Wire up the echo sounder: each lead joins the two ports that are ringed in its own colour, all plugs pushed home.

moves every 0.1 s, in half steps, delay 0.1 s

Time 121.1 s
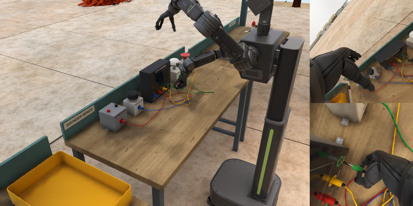C530 R530732700428558462538579549004t516527590i516549592m505538553r491536547l482535542e624670720 L515608644500600500584500445081t513510603i518411604m503410605r489410602l476412586e557581560

R489498507
R489498507
hold
hold
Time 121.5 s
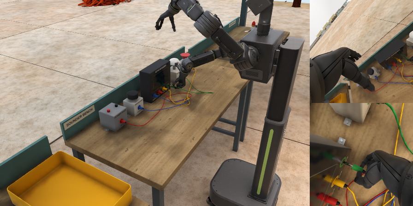C530 R528732701429558460537579548004t516527590i516549592m505538553r491536547l482535542e622669719 L515608644500600500584500445081t513510603i518411604m503410605r489410602l476412586e557581560

R501498502
hold
hold
hold
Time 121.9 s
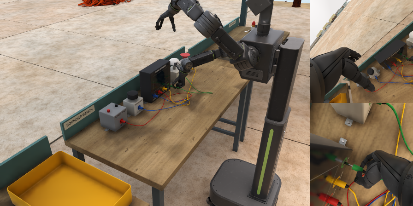C530 R527732702429558460537579549004t516527590i516549592m505538553r491536547l482535542e622669718 L515608644500600500584500445081t513510603i518411604m503410605r489410602l476412586e557581560

R497498503t502515492i502486491m500500501r500500501l500500501
R494498507502502501500t503522486i504480485
R491498508503506503500t502523485i504480484
R489498507505510506500t503524485i505479485e489494495
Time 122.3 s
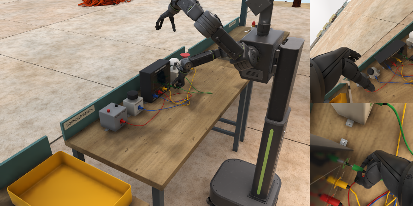C530 R526732702429558461538579549003t516527590i515548591m505538553r491536548l481535543e621669718 L515608644500600500584500445081t513510603i518411604m503410605r489410602l476412586e557581560

R489500507506512508500m500500499r500500499l501500499
R489498509506512508500
R486498511
R486498513
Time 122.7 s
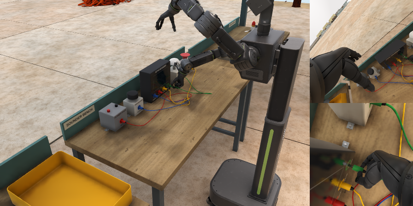C530 R524732704424557467538579549003t515528590i515549592m505538553r491536547l482535543e620669717 L515608644500600500584500445081t513510603i518411604m503410605r489410602l476412586e557581561

R485496514
R484496518
R480496519
R478496518t505523485i505477482
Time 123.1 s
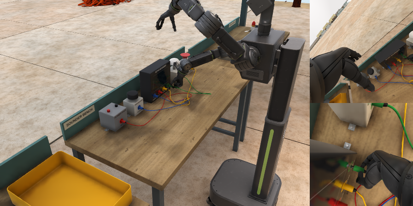C530 R523732705424556468538579549003t512528590i515549592m505538553r491536547l482535542e619669716 L515607643500600500584500445081t513510603i518411604m503410605r489410602l476412586e557581561

hold
R491496510
hold
hold
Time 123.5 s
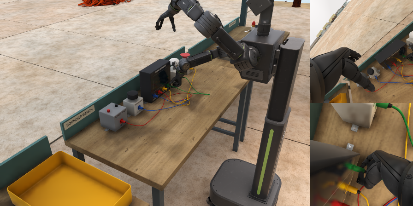C530 R521732706424556468538579549002t511528590i515549592m505538553r491536547l482535542e617668715 L515608644500600500584500445081t513510603i518411604m503410605r489410602l476412586e557581561

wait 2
R501498504t503512494i502487492
R504498501t501500500i500499500
R506498500t500499500i499501500
R508496500t500499500i498501500
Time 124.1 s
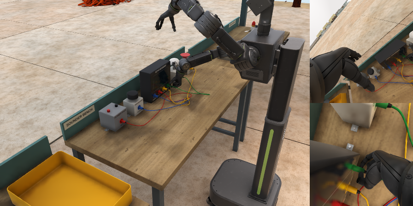C530 R521732706424556469538579549003t511528590i517549593m505538553r491536547l482535542e617668715 L515608644500600500584500445081t513510603i518411604m503410605r489410602l476412586e557581561

R515490498500500500500t500498499i499502499
R526482497502498501500t500498499i499502499
R543466490505488497500t501492500i499509499m500499504r500499503l500499501
R560448482510476495500t501488501i498513499m500499506l500499504
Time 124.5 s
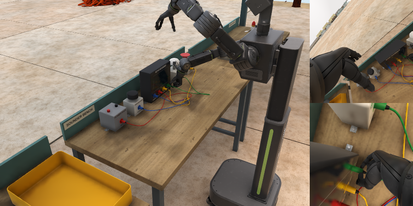C530 R523731706424556469538578549007t511525590i515552592m505538553r491536547l482535542e619668717 L514608644500600500584500445081t513510603i518411604m503410605r489410602l476412586e557581560

R580430478515462490500t501485502i498516499m500499506r500499506e548456564
R599414477520452487500i499512501m500500505r500499504l501499505
R614408482524448488500t501494501m500500504r500500503
R622406484524448488500i500502501r500500502l500499503
